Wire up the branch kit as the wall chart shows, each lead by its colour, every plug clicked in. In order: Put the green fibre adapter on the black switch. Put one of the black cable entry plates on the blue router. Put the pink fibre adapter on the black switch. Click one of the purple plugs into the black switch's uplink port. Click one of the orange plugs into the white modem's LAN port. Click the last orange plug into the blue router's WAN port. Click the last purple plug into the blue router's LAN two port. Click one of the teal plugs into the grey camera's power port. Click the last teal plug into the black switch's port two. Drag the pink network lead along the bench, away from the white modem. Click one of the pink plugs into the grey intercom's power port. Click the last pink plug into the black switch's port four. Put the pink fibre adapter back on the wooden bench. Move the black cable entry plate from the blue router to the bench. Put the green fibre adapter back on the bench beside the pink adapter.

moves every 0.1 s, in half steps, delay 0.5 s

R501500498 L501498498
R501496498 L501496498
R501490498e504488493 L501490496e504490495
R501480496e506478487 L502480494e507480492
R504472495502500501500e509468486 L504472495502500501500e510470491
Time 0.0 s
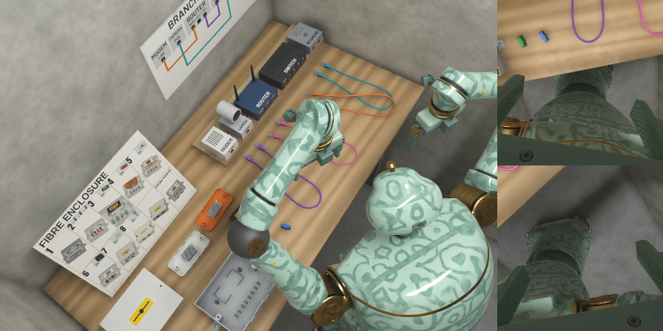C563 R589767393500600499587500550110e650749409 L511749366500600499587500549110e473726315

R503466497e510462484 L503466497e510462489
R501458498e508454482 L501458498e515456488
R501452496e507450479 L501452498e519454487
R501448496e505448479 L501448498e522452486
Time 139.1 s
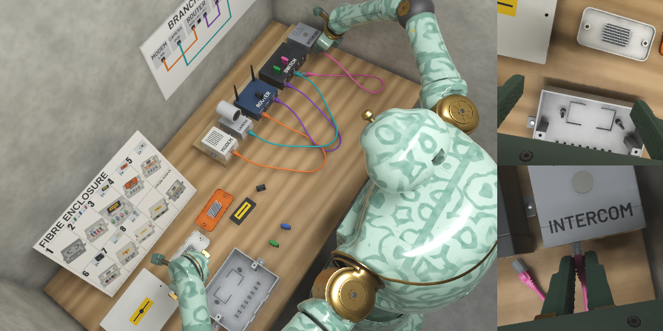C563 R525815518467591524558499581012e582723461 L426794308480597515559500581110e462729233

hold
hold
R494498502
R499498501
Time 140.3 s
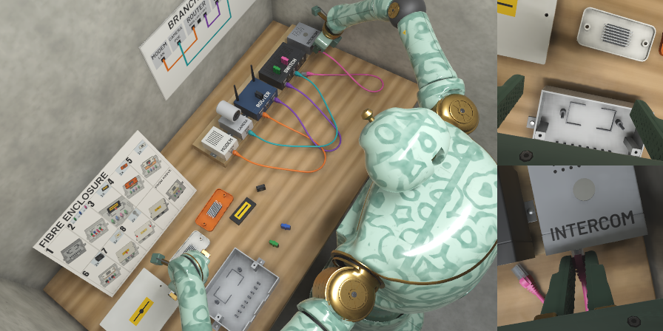C563 R524815519467591525558499581012e577720460 L426794309480597515559500581110e462728233

hold
hold
R504492499
R509476495
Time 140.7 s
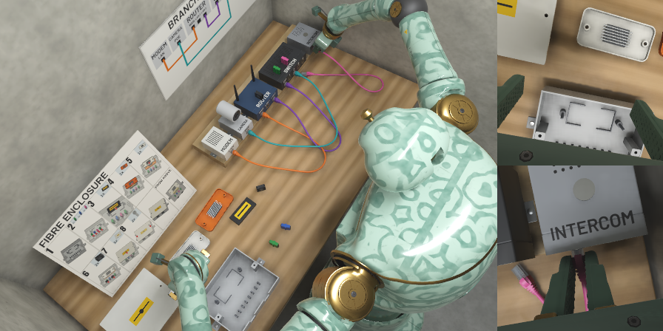C563 R525815519467591525558499581018e578720460 L426794309480597515559500581110e462729233

R513458488e529464496
R518444478e541454495
R521438463e550444490
R520442445e545434481
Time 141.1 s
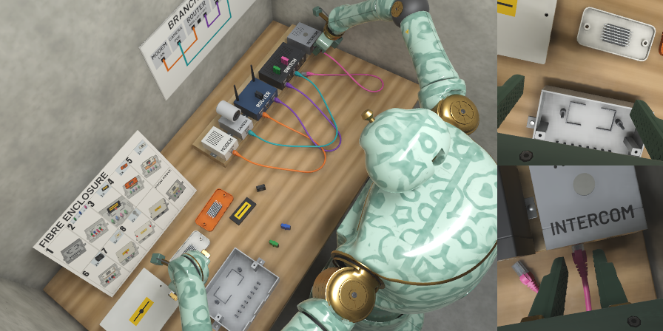C563 R525815518467591525558499581027e578720460 L426794309480597515559500581110e462729233

R520446432500500500503
R520452429
R518460442499500499500
R514472455
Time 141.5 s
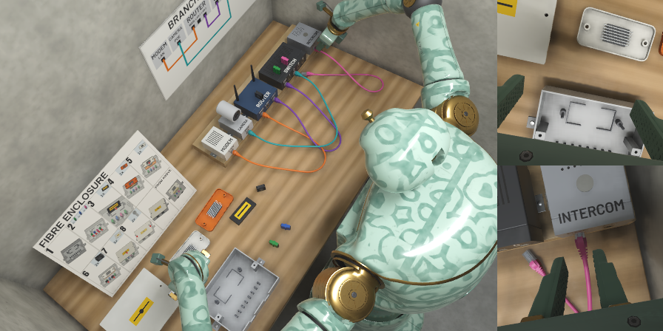C563 R528805514467591525558499581027e584712459 L426794309480597515559500581110e462729233

R509484474
R503492489
hold
hold
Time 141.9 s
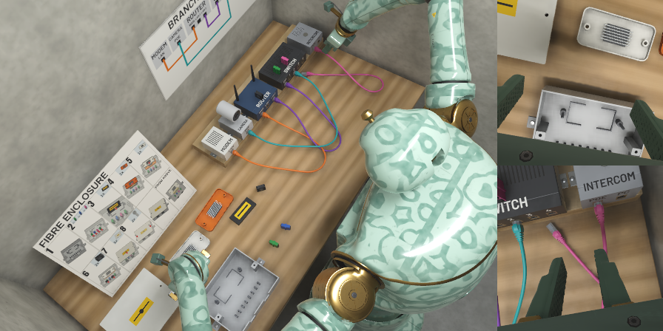C563 R533794500467591525558499581030e591697453 L426794308480597515559500581110e462729233

hold
hold
hold
B500506500
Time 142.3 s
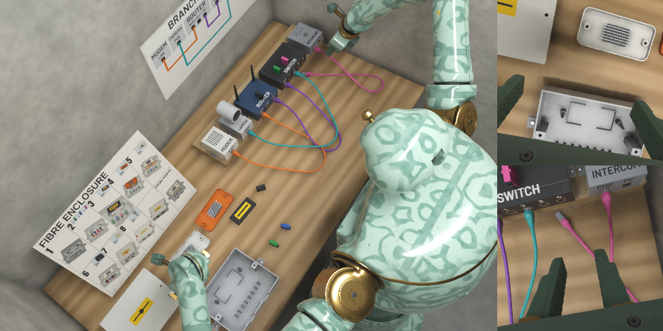C563 R534791495467591525558499581030e592690450 L426794308480597515559500581110e462729233

B500514500
B500516500
B500509500
hold
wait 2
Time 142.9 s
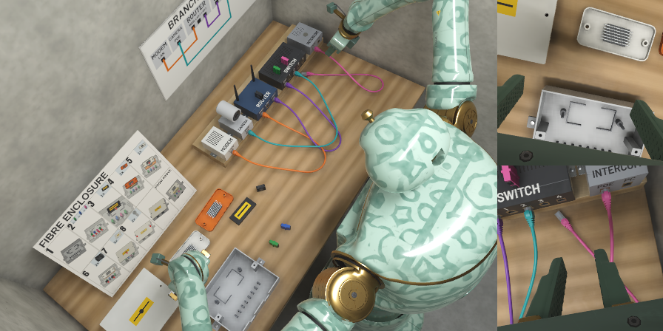C563 R534791495467591524558499581030e591690449 L426794308479597515559500581110e461729232

hold
hold
hold
hold
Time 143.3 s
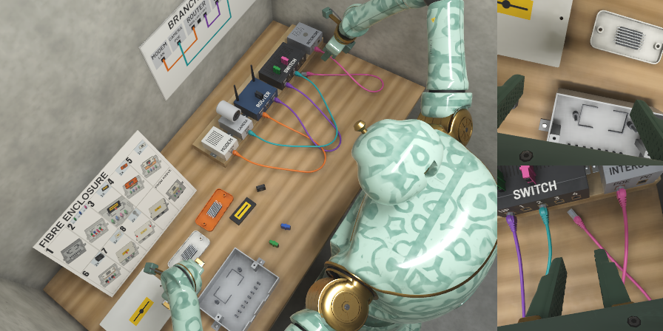C563 R531791491467591525558499581030e589690445 L423794304480597515559499581110e459729229

hold
hold
hold
R503498500
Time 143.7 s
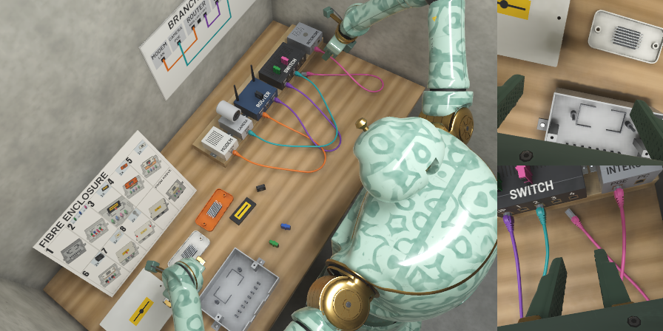C563 R531791491467591525558499581030e589690446 L423794304480597515559500581110e459729229

R507498499497498500500
R513496497
R520494496494496500500e545516505
R524494494493494501500e565530509
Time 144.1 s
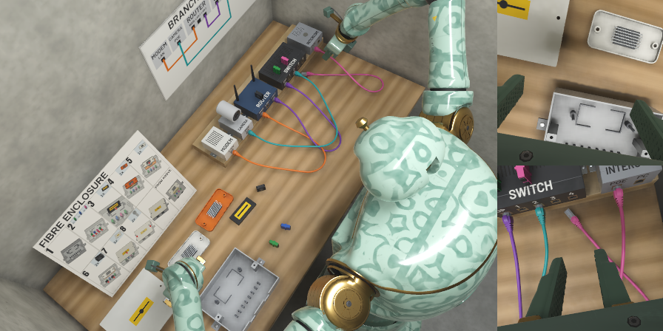C563 R531791491467591525558499581030e589690446 L423794304480597515559500581110e459729229

R529496493493494501500e576542510
R532496491492492500500e579550507
R530498489493488501500e582562505
R526500490494486502500e579576502
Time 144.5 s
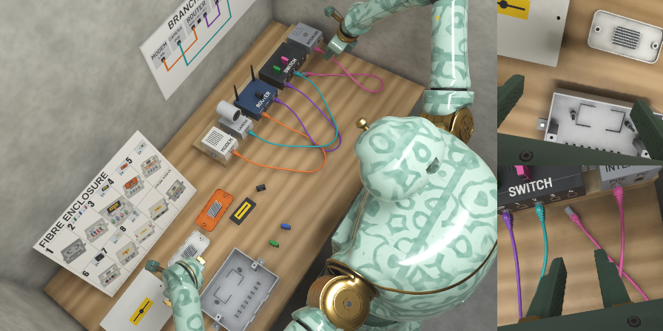C563 R533791491467592523558500582030e592691446 L423794304480597515559500581110e459729229

R523504490496484501500e572592500
R518506490499484501500e564604497
R509506489500484503500e547612496
R502508490501482501500e527616495
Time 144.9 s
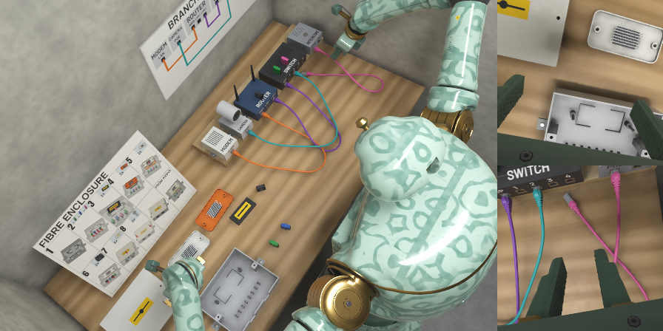C563 R539790489466593516553505584030e608699448 L423794304480597515559500581110e459729229

R493510493504482502500e510618494
R488510495507484502500e495614491
R483510496507486502500e481608490
R476506497507488502500e468596491
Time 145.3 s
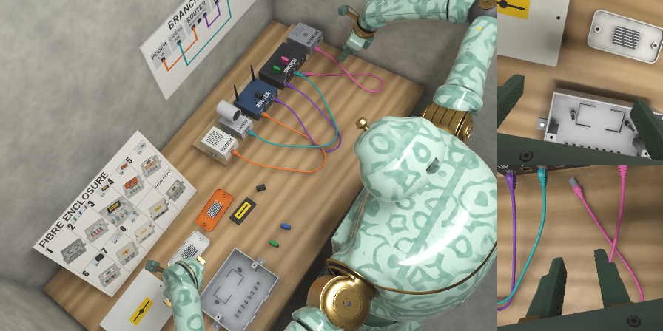C563 R543791487463592509543509590030e624718448 L423794304480597515559500581110e459729229

R476506497508490500500e462584491
R475502499508492500500e461570492
R477500499506492500500e462554494
R483498499506494500500e468540494
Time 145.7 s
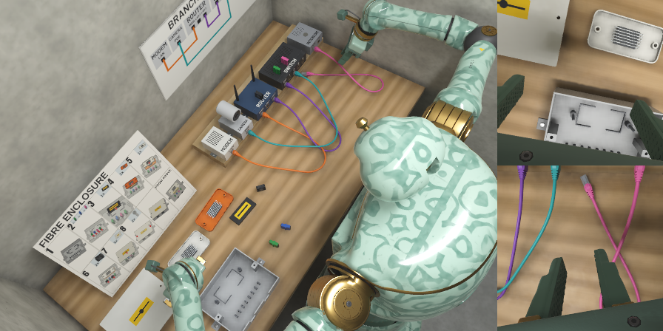C563 R542793485460592506530507595030e627744446 L423794304480597515559500581110e459729229

R489498499e479526495
Re490512498
R499500499
hold
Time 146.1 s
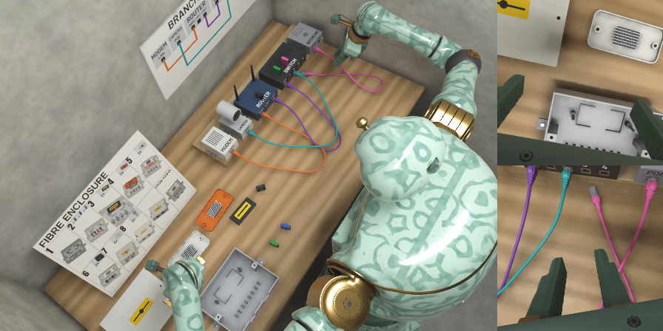C563 R537794485459591508522502598030e619762444 L423794304480597515559500581110e459729229

hold
hold
hold
hold
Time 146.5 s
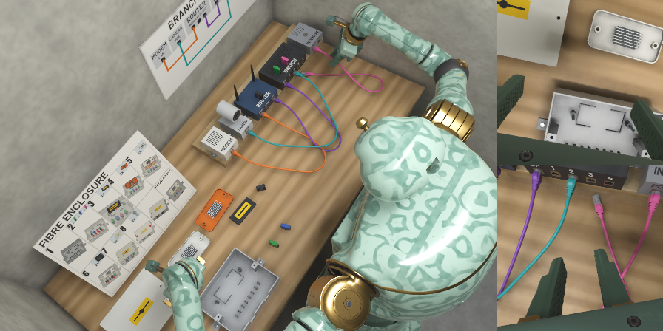C563 R534794485458591509519499598030e614768443 L423794304480597515559500581110e459729229

R503498500
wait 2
R488510511500496500500
R474524525500494500500
R459538542499494501500
R449550551499492501500
R449564548500492500500e415532498
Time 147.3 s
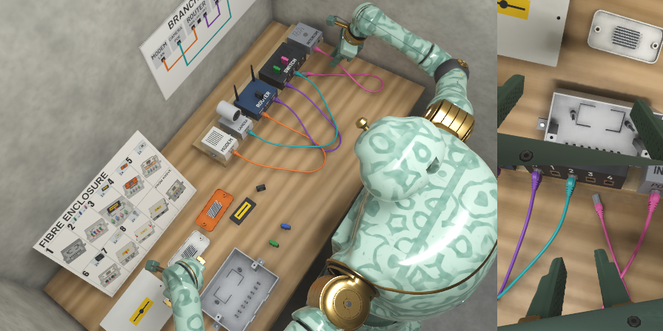C563 R534794485458591509519500598030e615768443 L423794304480597515559500581110e459729229

R459572539500494500500
R474566525
R488550513
R495526507
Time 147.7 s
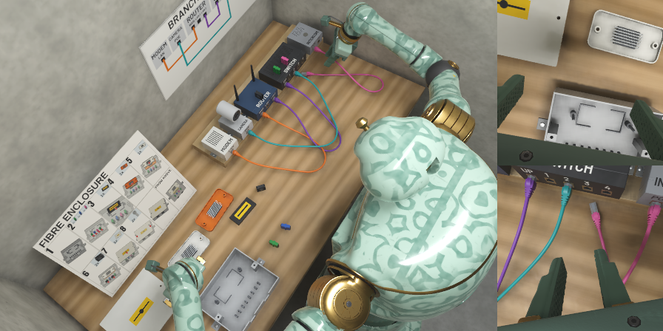C563 R529799490458590506516500599030e607771444 L423794304480597515559500581110e459729229

R500508503
hold
R501500499
R500502500
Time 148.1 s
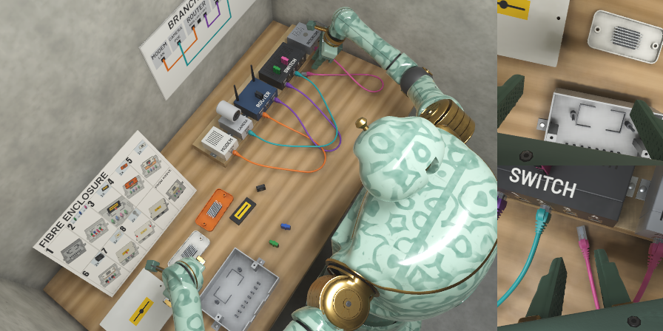C563 R520813498458590503511502599030e592776444 L423794305480597515559500581110e459729229

R496514498
R489526497503502500500
R489534497
R492534500
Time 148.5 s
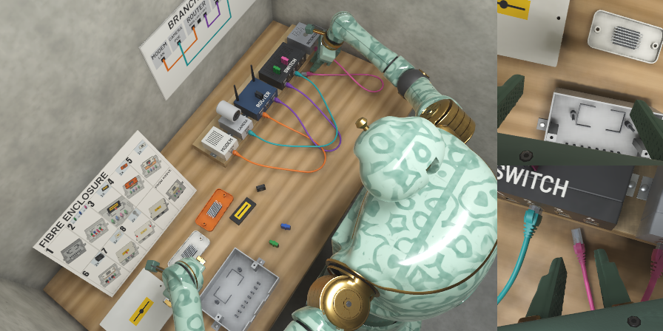C563 R519816499457590504511501599030e590777443 L423794304480597515559500581110e459729229

R493532501
R493528501
R496516501500500500500
hold
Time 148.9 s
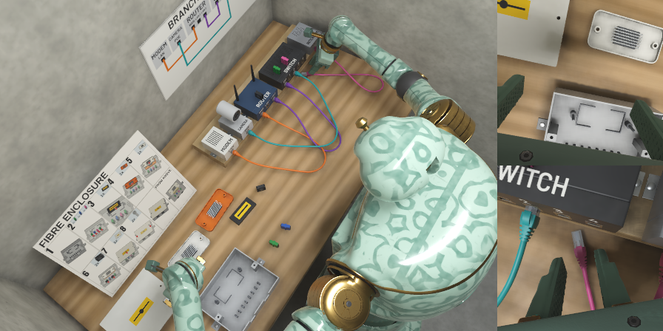C563 R518821499457590505512500599030e589779442 L423794304480597515559500581110e459729229

hold
R501498499500500500470
hold
hold
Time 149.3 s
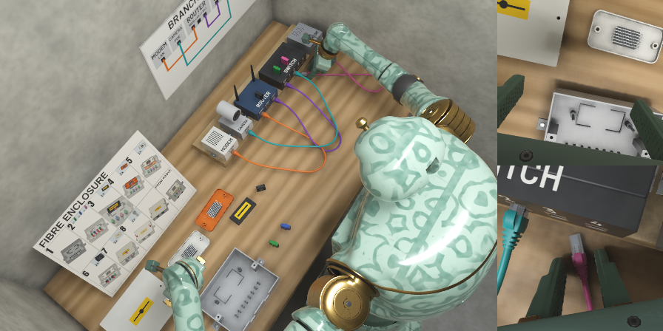C563 R516827499458590505512500599030e587780441 L423794304480597515559500581110e459729229

hold
hold
hold
R507484493
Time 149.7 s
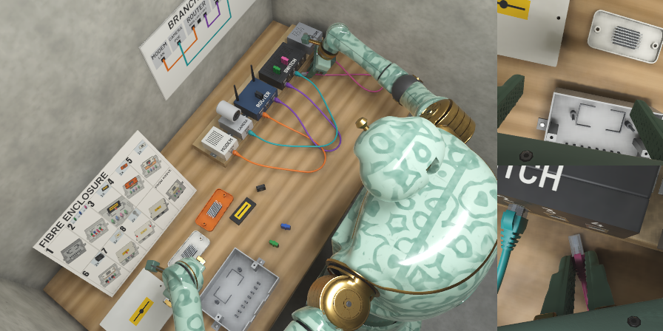C563 R516827499458590505512500599012e586780441 L423794304480597515559500581110e459729229

R513466491
R512442492
R506426498499502501500
R503424503500508506500
R504436504501514510500
R508458506503520513500e524504494
R509480508503526516500
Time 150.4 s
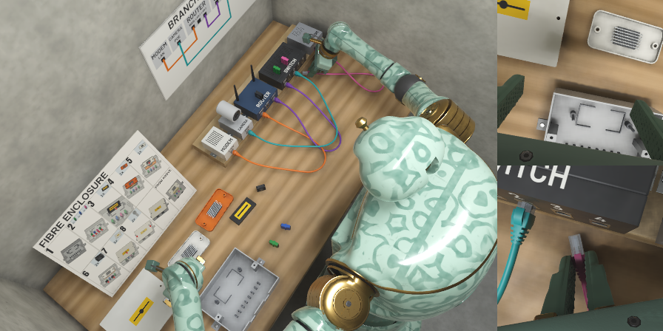C563 R517824498458590505512500599012e589780441 L423794304480597515559500581110e459729229

R508490509505528517500
R508494509506526516500
R507494507506520513500
R505494506504514510500
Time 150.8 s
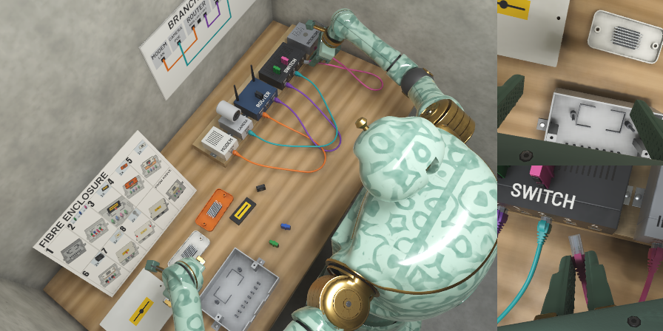C563 R518809498454589508518500598012e594776443 L423794304480597515559500581110e459729229

hold
hold
hold
hold
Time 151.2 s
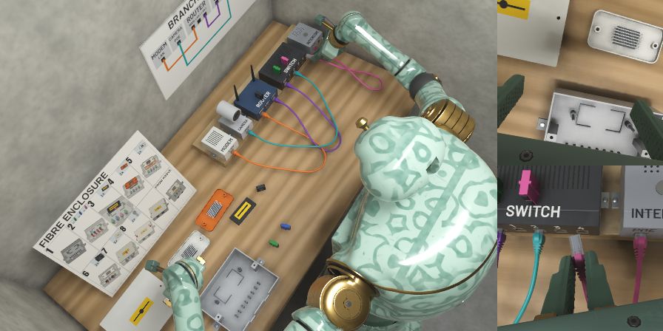C563 R520806500447582521537500593012e600780440 L423794304480597515559500581110e459729229

R499514499
R496530496
R493542495500500497500
R490546495
R489538499
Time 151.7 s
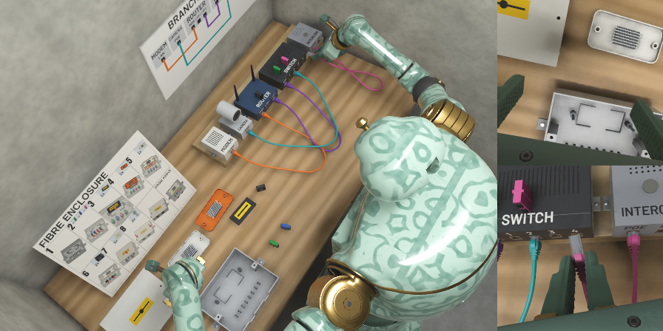C563 R521805501445580525543501590012e601781438 L423794304480597515559500581110e459729229

R487522503
R490510506
R494504505500502500500
R498500504
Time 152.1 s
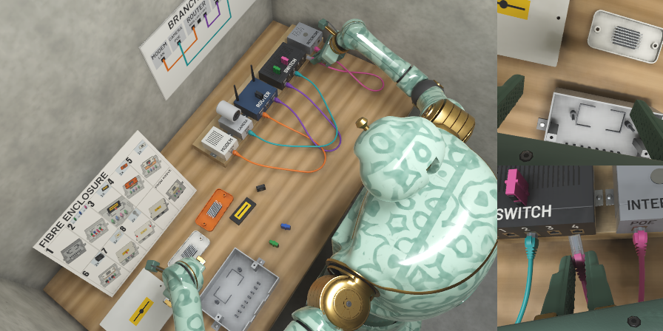C563 R520811500446580525542500591012e600783437 L423794304480597515559500581110e459729229

R500500503
R501502504
R501502504
R501502504
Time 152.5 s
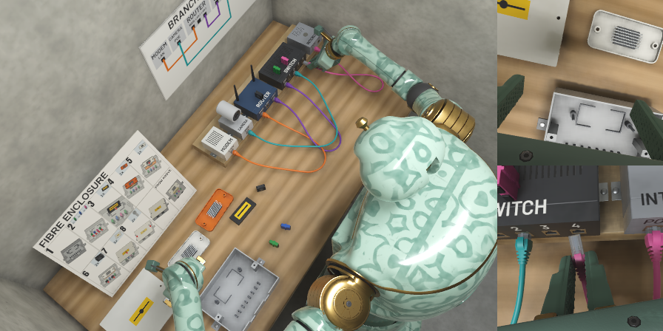C563 R517817501446580525543500591012e597785436 L423794304480597515559500581110e459729229

R500502503499502499500
R497500500494510490500
R496496498490518480500
R493494498486522475500
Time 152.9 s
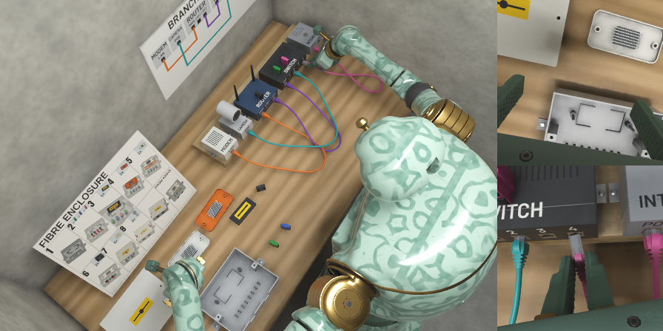C563 R517818502446580526543500590012e596785436 L423794304480597515559500581110e459729229

R493494498486522478500
R496494498491514487500
hold
hold
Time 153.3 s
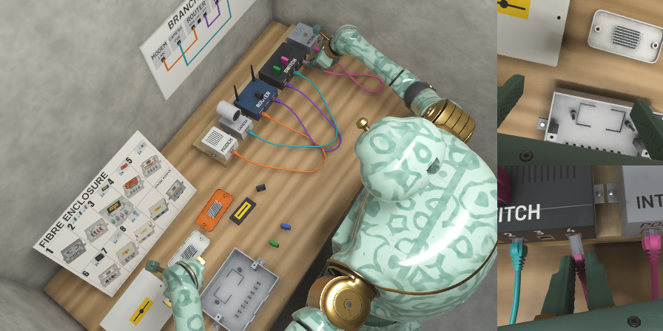C563 R517817502449582526546501589012e595784437 L423794304479597515559500581110e459729229

hold
R496500504
R490500506
R488498508
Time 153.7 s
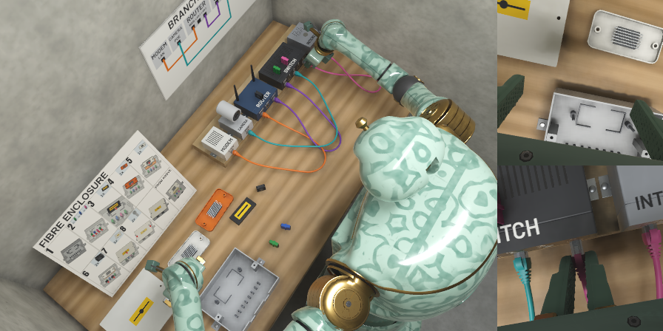C563 R515816502466591524558500582012e587781440 L423794304480597515559500581110e459729229

R491498508
R491498508
R488500508
R490500509
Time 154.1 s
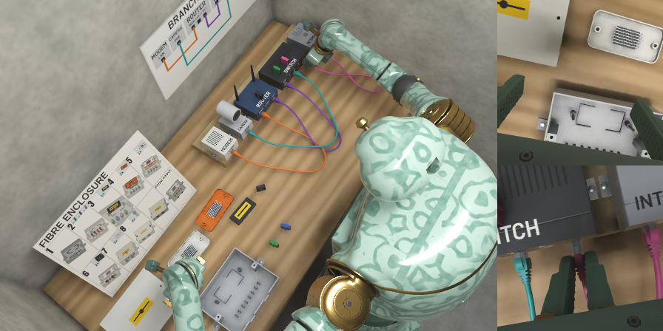C563 R515816502466591524558500582012e586781440 L423794304480597515559500581110e459729229

R490500509
hold
hold
R494500505
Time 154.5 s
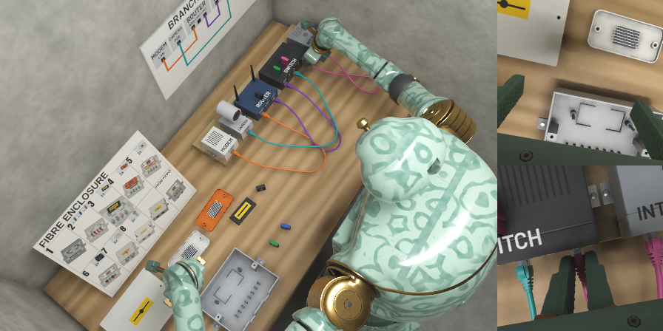C563 R514816503466591523558501582012e584780441 L423794304479597515559500581110e459729229

R499500501
R503500497
R506500495
hold
hold
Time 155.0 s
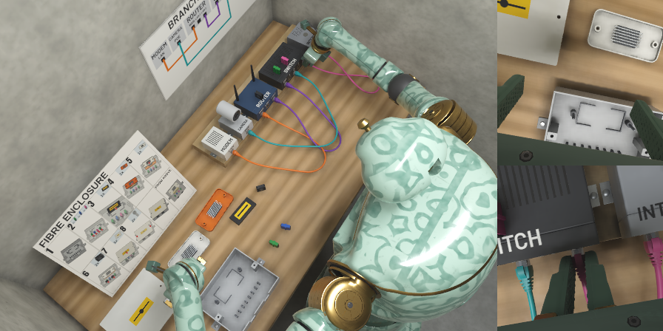C563 R514816503467592523558501582012e583779441 L424794304479597515559500581110e459729229

R506500495499500499515
hold
hold
R501498499
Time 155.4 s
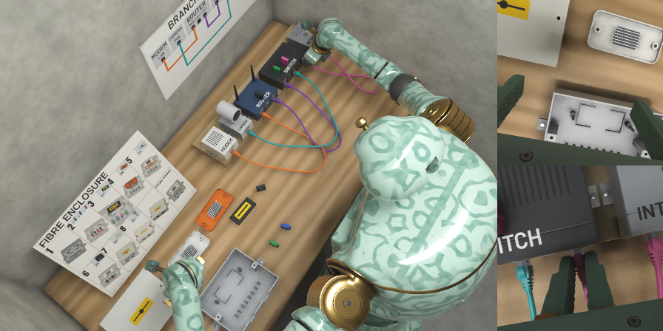C563 R514816503466591524558500582012e585780441 L423794305480597515559500581110e459729229

R500496500
R503480497
R509458495
R512436492e508490509
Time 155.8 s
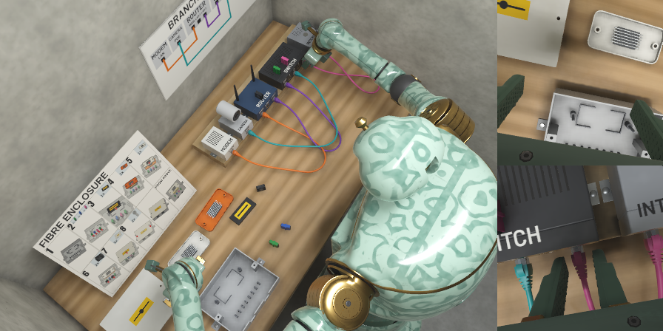C563 R514816502466591524558500581027e585780441 L423794304480597515559500581110e459729229

R508424491500500500503e501484513
R476430492499500499500
R442444492496500496504
R420462494495500494500
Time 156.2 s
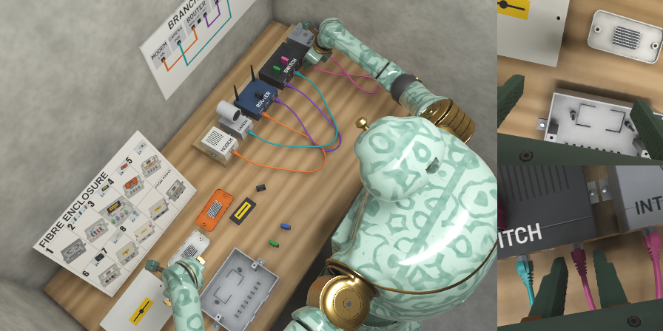C563 R515814502466591524558500581027e586780441 L423794305480597515559500581110e459729229

R412476498495500494500
R428484497496500496500
R449488497499500496500
R475494499
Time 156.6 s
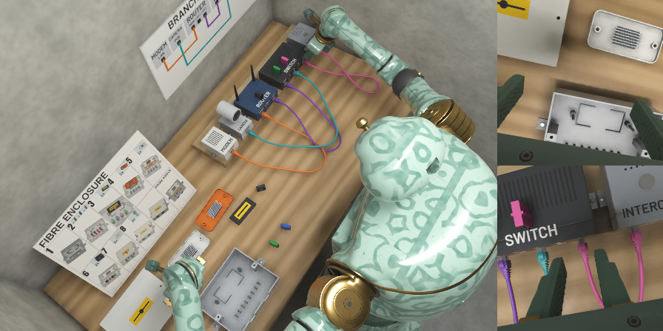C563 R515800500466591524558500581030e585776444 L423794304479597515559500581110e459729229

R492498500
hold
hold
R501518499500498500500
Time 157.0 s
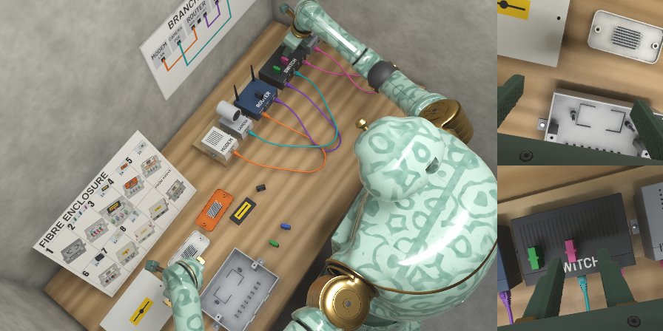C563 R497794499471594520558501581034e566768445 L423794304480597515559500581110e459729229

R501534499500496500500
R501542499500496500500
R500544500
R500540500
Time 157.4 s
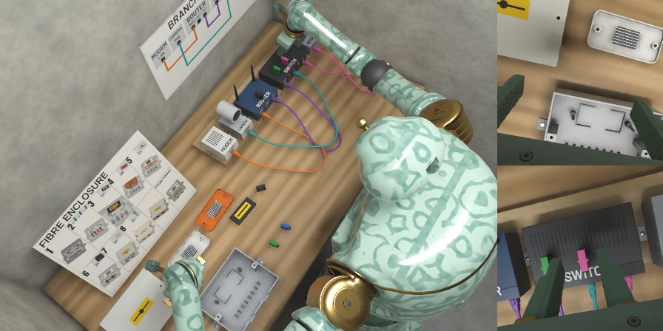C563 R494793499472594520558500581034e562766445 L423794304480597515559500581110e459729229

R500532497
R501518499
hold
hold
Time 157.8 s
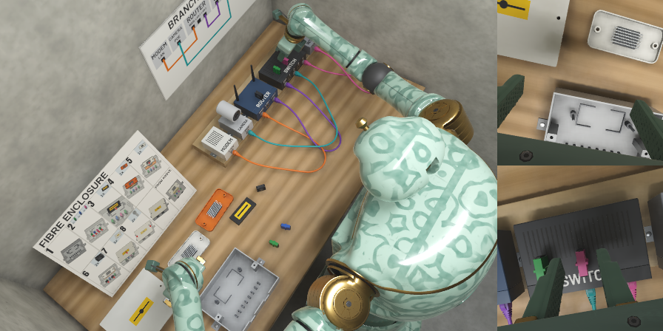C563 R494801499471594519556500583034e563768444 L423794304480597515559500581110e459729229

R501498499500498500475
hold
hold
hold
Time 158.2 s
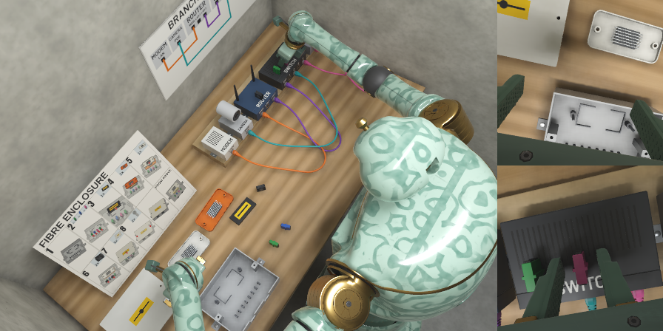C563 R494806499471594519556500583034e564771443 L423794304480597515559500581110e459729229

hold
R500500500500500500496
R500500500500500500504
hold
